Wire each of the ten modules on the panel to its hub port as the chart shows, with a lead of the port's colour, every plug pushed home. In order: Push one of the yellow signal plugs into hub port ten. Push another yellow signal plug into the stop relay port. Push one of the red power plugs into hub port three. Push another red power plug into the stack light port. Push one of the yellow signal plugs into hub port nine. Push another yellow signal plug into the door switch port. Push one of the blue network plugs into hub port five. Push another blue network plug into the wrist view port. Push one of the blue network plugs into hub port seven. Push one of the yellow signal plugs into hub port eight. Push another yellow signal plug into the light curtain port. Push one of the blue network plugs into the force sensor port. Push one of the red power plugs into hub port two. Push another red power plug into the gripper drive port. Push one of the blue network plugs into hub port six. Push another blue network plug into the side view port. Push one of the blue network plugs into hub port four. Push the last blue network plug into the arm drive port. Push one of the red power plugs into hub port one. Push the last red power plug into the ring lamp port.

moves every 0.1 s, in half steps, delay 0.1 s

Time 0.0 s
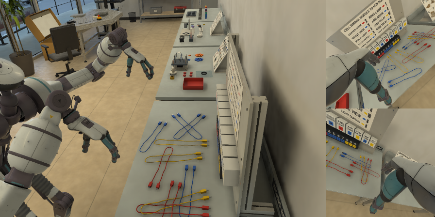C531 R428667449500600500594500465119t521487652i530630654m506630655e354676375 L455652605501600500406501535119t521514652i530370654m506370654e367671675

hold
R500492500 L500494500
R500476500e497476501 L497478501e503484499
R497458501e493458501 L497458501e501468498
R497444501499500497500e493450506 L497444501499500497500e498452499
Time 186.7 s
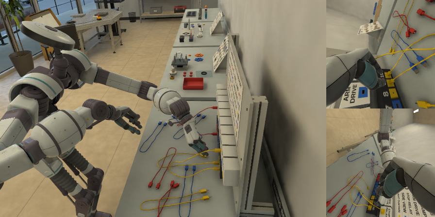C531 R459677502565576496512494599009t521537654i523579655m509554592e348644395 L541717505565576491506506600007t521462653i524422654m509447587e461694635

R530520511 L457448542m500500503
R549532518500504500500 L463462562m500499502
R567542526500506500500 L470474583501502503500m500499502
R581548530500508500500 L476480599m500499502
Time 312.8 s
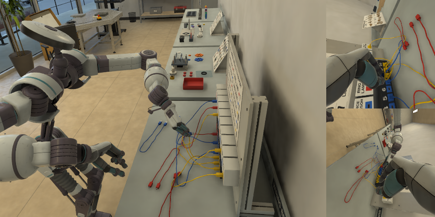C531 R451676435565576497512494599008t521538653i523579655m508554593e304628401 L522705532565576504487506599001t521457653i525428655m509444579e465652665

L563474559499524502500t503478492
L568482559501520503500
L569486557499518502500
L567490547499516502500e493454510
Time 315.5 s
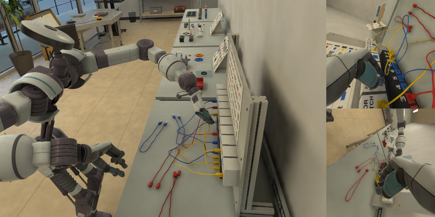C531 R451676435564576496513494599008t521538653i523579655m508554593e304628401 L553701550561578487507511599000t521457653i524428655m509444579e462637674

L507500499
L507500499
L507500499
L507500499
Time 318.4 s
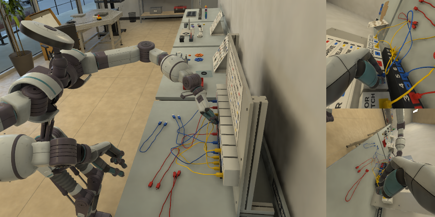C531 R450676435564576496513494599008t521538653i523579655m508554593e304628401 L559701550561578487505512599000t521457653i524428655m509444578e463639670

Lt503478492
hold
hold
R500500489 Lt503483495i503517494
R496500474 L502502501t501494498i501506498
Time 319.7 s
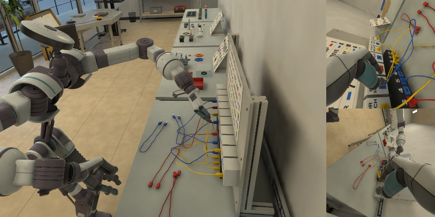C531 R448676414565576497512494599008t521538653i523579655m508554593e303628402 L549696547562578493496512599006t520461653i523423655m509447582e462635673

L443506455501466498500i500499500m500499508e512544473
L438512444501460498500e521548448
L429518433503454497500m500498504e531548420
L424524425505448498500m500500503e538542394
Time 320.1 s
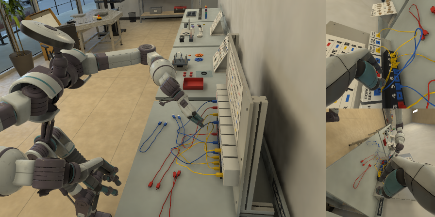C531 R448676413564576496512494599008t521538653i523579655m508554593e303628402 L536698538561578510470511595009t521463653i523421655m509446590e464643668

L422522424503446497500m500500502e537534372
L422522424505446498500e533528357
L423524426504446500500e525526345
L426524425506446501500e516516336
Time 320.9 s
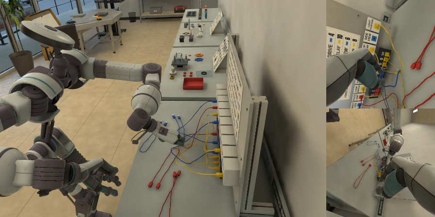C531 R448677413564577496513494599008t521538653i523579655m508554593e303628402 L504709509535578552412509546009t521463653i523421655m509446593e473655610

L436546437505454502500e468500361
L453558448505462502500e470474381
L474560460504470502500e470484410
L492564474501480503500e474522445
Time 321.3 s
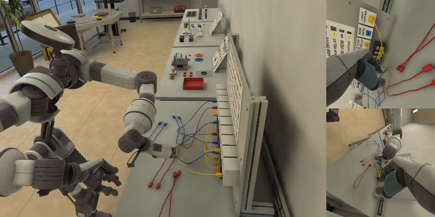C531 R448676413564576496513494599008t521538653i523579655m508554593e303628402 L492719497516576563402507516009t521463653i523421655m509446593e467657582

L504556486500490500500e481546474
L509540495e490546493
L505526498e493534501
L503512499
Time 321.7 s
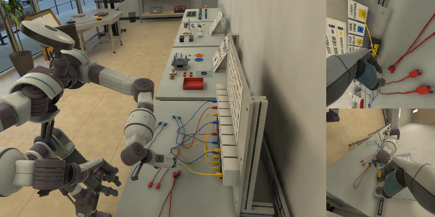C531 R448677413564576496512494599008t521538653i523579655m508554593e303628402 L493729494511576564401506509009t521463653i523421655m509446593e463664573

hold
hold
hold
L502500501
hold
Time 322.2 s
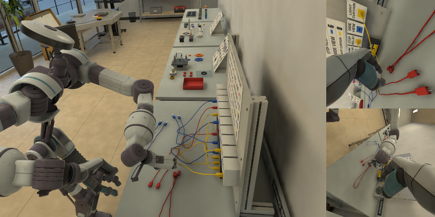C531 R448676413564576496513494599008t521538653i523579655m508554593e303628402 L493730494511576564401507509009t521463653i523421655m509446593e462666574

hold
hold
L503508497499500502500e498512499
L509516495e493524497
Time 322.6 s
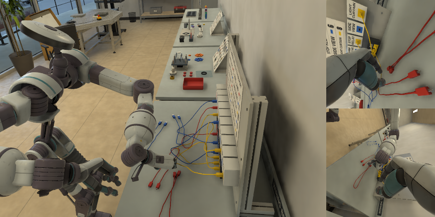C531 R448676413564576496512494599008t521538653i523579655m508554593e303628402 L493730494511576564401506510009t521463653i523421655m509446593e462666574

L515528491e487536494
L517536490
L515540491
L512534492e486530492
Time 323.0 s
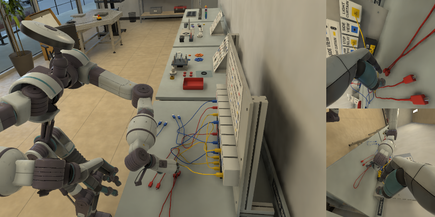C531 R448676413564576496513494599008t521538653i523579655m508554593e303628402 L495736492510577564401505509009t521463653i523421655m509446593e460672572

L506524496e488534497
L500514500e493528501
L500504500
hold
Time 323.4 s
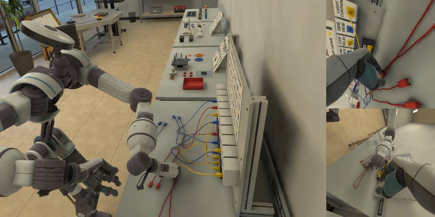C531 R448676413564576496512494599008t521538653i523579655m508554593e303628402 L497741491510577564401505509009t521463653i523421655m509446593e458678572

hold
L500500500500498500500
hold
L500500500500500500500
hold
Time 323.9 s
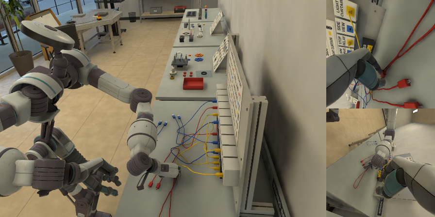C531 R448676413564576496512494599008t521538653i523579655m508554593e303628402 L497741491510577563401506509009t521463653i523421655m509446593e458679571

L500502500
L500504500
L500506500
L500504500
L500500500
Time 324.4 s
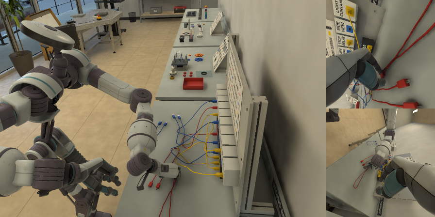C531 R448676413564576496512494599008t521538653i523579655m508554593e303628402 L497742491510577563401506509009t521463653i523421655m509446593e457679571

hold
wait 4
L497502501
L495502502
L489504506
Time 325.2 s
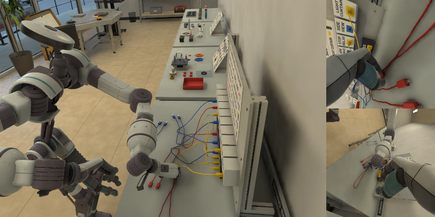C531 R448676413564576496512494599008t521538653i523579655m508554593e303628402 L497742491510577563401506509009t521463653i523421655m509446593e457679571

L483504510
L477502512
L475502513500500500500
L480502511i500502500e506492507
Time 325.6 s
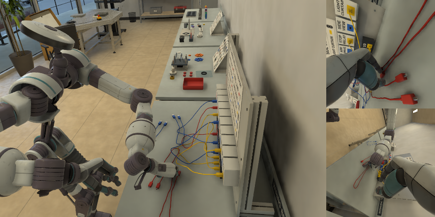C531 R448676413564576497512494599008t521538653i523579655m508554593e303628402 L494742493511577563401506509010t521463653i523420655m509445593e458680573

L485502509e508482501
L491498505e507482499
L497492501i500502500e505484498
L504478502e509474500
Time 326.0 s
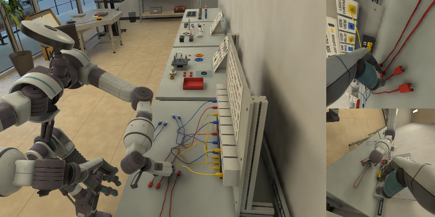C531 R448677413564576496512494599008t521538653i523579655m508554593e303628402 L490742495511577563401507509009t521463653i523420655m509445593e459678575

L509466504e513464501
L515458507i500499500e514460504
L517458506e513462506
L514466504e511472505
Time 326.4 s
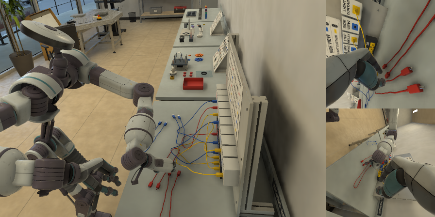C531 R448676413564576497512494599008t521538653i523579655m508554593e303628402 L492736495511577563401506509008t521463653i523422655m509445593e462671575

L509478504
L505488502
hold
hold
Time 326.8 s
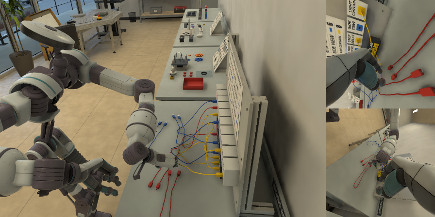C531 R448676413564576496512494599008t521538653i523579655m508554593e303628402 L494730496510577563401506509009t521463653i523421655m509445593e463667576

hold
hold
L500508496
L500518491503502499500e490522493
L496530485503506499500e484538491
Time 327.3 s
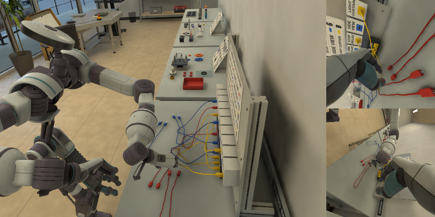C531 R448676413564576496512494599008t521538653i523579655m508554593e303628402 L494731496511577563401506509009t521463653i523421655m509445593e463667576

L492540479500506500500e483540488
L492544479498506499500e482542487
L496544485500506500500e481546494
L499534497500504500500e488536503
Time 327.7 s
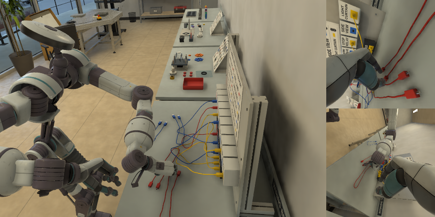C531 R448676413564576496513494599008t521538653i523579655m508554593e303628402 L493740492513576563401506513009t521463653i523421655m509445593e460675573

L500524509
L503512519
L503506523
L504502521
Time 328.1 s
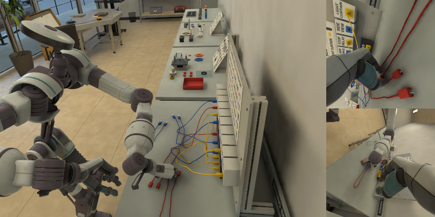C531 R448676413564576497512494599008t521538653i523579655m508554593e303628402 L493744494514576563401506514009t521463653i523421655m509445593e458681575

L503504517
L503504512
L501504507
hold
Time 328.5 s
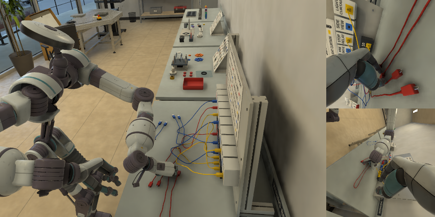C531 R448676413564576496512494599008t521538653i523579655m508554593e303628402 L494744497514576563401506514009t521462653i523421655m509445593e460681579

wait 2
Lt502501501
L501506503
hold
L500500500
Lt502502500
Lt502502500
Lt502502500
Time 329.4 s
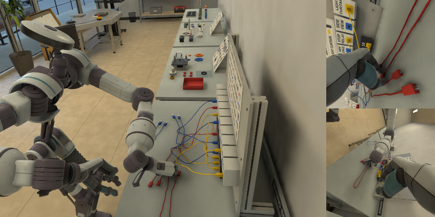C531 R448676413564576496512494599008t521538653i523579655m508554593e303628402 L494744497514576563401506514008t521462654i523421655m509445593e460681579

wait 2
L500502500
hold
L500504500
L500506500
L500500500
Lt503502501
hold
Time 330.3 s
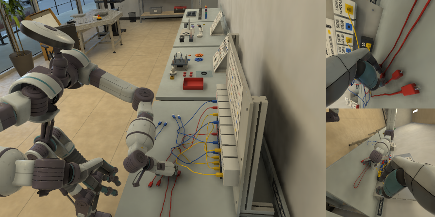C531 R448676413564576496512494599008t521538653i523579655m508554593e303628402 L494744497514576563401506514009t521463653i523421655m509445593e460681579

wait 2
Lt502501500
Lt501499500i500503500
L499502502t500495500i501506500
Li501507500
Lt500495500i501507500
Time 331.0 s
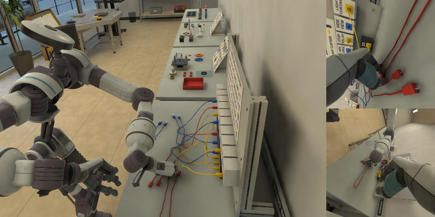C531 R448676413564576496512494599008t521538653i523579655m508554593e303628402 L494744497514576563401506514005t522461654i524425655m509445593e460681579

Lt500499500i500502500
Lt501490498i502510497m500500499
Lt501481494i503519493m500501496
Lt501480494i503520493
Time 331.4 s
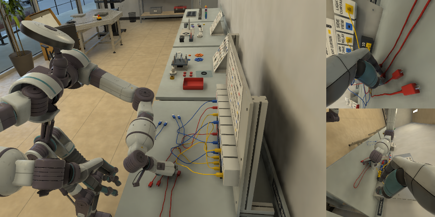C531 R448676413564576496512494599008t521538653i523579655m508554593e303628402 L494744497514576563401506514001t521459654i524428655m509445592e460681579

Lt501488496i502512496m500500496
Lm500500496
Lt502488497m500500496
Lm500500496
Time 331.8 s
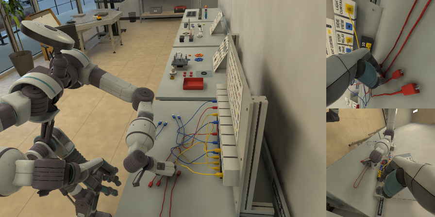C531 R448676413564576496512494599008t521538653i523579655m508554593e303628402 L494744497514576563401506514001t520458653i525429655m509446586e460681579

hold
Lm500500496
L497496501
L493490501m500499497
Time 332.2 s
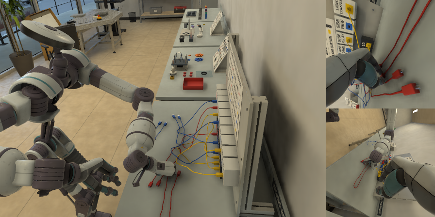C531 R448676413564576496512494599008t521538653i523579655m508554593e303628402 L494744497514576563401506514001t520458654i525429655m509446582e460681579

L483480508500504500500
L474472519500508500500e518480528
L462466536500514500500t502487496i501513496m500499499e529462543
L454462549500522500500t502484495i502516495e535452559
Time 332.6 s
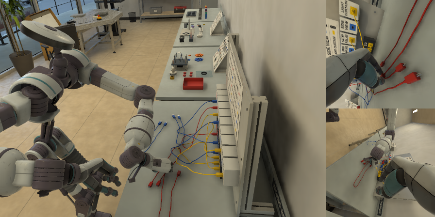C531 R448677413564576497512494599008t521538653i523579655m508554593e303628402 L490739500517576562402507519001t520458654i525429655m509445580e462679582

L454466565500530500500t503482495i503518494e536456582
L461472577501536503500t503481494i504520493e534462601
L476480588501542503500t504478493i504522491e531458621
L488484595501548503500t504476492i504524490e526450639
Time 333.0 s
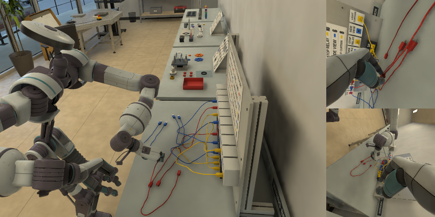C531 R448676413565576497512494599008t521538653i523579655m508554593e303628402 L481732513532576556410507542001t520458653i526429656m509444579e469670599

L496488601501550503500i503524490e517446654
L503490602501552503500e505442666
L509490603501552503500t506477492e490440675
L514490601499552502500e473440683
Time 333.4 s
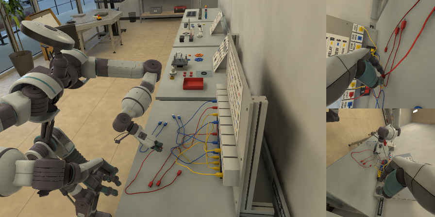C531 R448676413565576497512494599008t521538653i523579655m508554593e303628402 L481730534551576540432506573000t517456653i530430656m509444579e473659631

L523490600499552502500t509477492e454442686
L530490599499550502500e437442685
L537492600499550502500e421442677
L541492599499550502500e409442665
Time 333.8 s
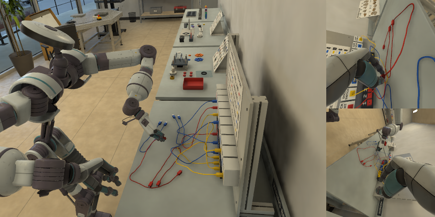C531 R448676413565576497512494599008t521538653i523579655m508554593e303628402 L486728554562576519464506593000t518456653i530430656m509444579e464646669

L546492599498550504500t510477492e403442643
L552490595498550504500e408434617
L561490584499544502500
L572492565499532502500
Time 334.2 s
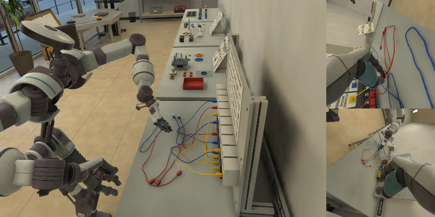C531 R448676413565576497512494599008t521538653i523579655m508554593e303628402 L496726573565576496499506600000t519457653i530430656m509444579e445634698

L586496543499520502500
L599496522501510503500t510477492i499524490
L605498510t510480493i498521491
L604498503t509482494i495519492
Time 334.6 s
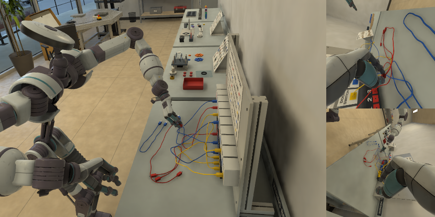C531 R448676413564576496513494599008t521538653i523579655m508554593e303628402 L514724581563576487513506599000t521457653i534431656m509444579e442623700

L597500497500500500500t505489497i493512495m500500499
L595500494i499511496
L589506492t500487496
L586508488i502512496
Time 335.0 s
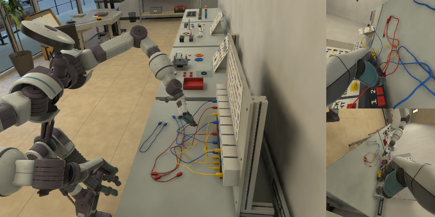C531 R448676413564576496513494599008t521538653i523579655m508554593e303628402 L535725580563577487513507599002t525459654i524429655m509444578e451618688

L578514487t498485495i503515495
L569520487t498483495i503517494m500500501
L554528491t499481494i503519493
L542528495
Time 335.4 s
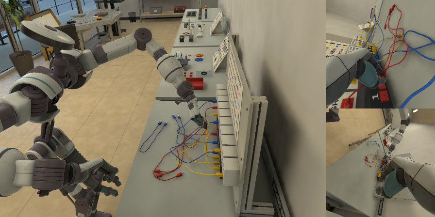C531 R448677413564576496513494599008t521538653i523579655m508554593e303628402 L551728577563577487513506599001t522458654i524429655m509444578e459620676

L527528499t502479493i504521492
L516520498
L507512499
hold
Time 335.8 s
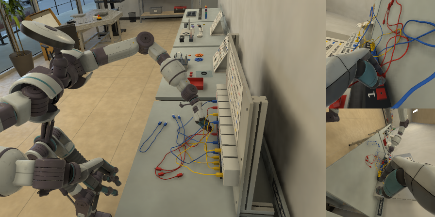C531 R448676413564576496513494599008t521538653i523579655m508554593e303628402 L557733577563577487513506599001t521457653i526429656m509444579e462625672

Lt503483495i501518494
Lt503489497i500512496m500500499
Lt502489497
hold
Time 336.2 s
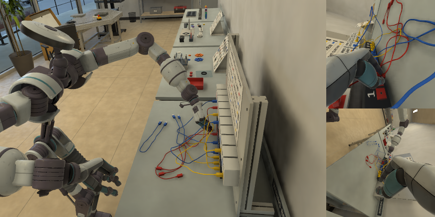C531 R448676413564576496513494599008t521538653i523579655m508554593e303628402 L557734577563576487513506599001t520458653i525428656m509444578e462626672

hold
hold
hold
hold
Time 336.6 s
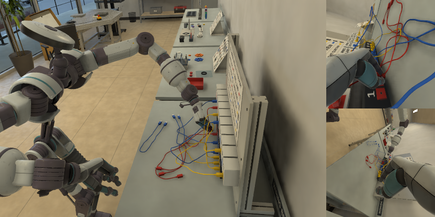C531 R448676413564576496512494599008t521538653i523579655m508554593e303628402 L557734577563576487513506599001t520458653i525429656m509444578e462626672

hold
hold
L504498495500490500500
L508496492500482500500
L507496494t503487496i502514495m500500501
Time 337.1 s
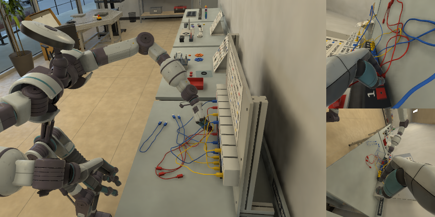C531 R448676413564576496512494599008t521538653i523579655m508554593e303628402 L557734577563576488512506599001t520458653i525429656m509444578e462626672

L508498497500496500500i501513496
L510498498t502488497
L509500500t503488497
L508500501
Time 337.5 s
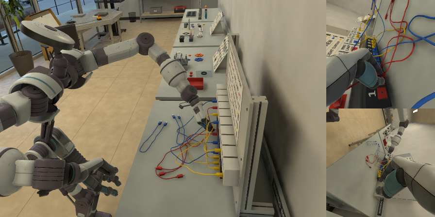C531 R448676413564576496512494599008t521538653i523579655m508554593e303628402 L558733576564577492504506600001t520458653i524429656m509444579e462626671

L506500501
L504500500
L505500498
L505502498
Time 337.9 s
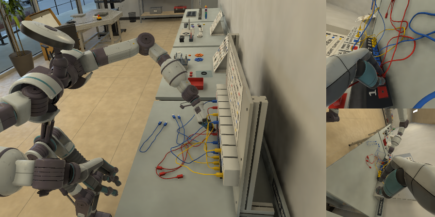C531 R448676413564576496512494599008t521538653i523579655m508554593e303628402 L560733576564576492504506600002t520459653i524429656m509444579e463626670

L506502501t502486496i502513495
Lt502484495i503516494
Lt502481495i503518494
Lt503479494i504520493
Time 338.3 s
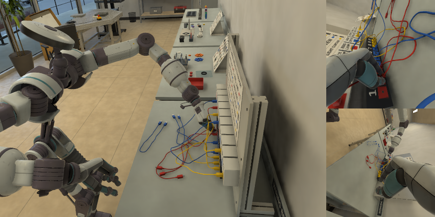C531 R448676413564576496512494599008t521538653i523579655m508554593e303628402 L561733576564577492504506600002t520459653i524429655m509444579e463626669

Lt503477493i504522492
Lt503475491i503525490
hold
hold
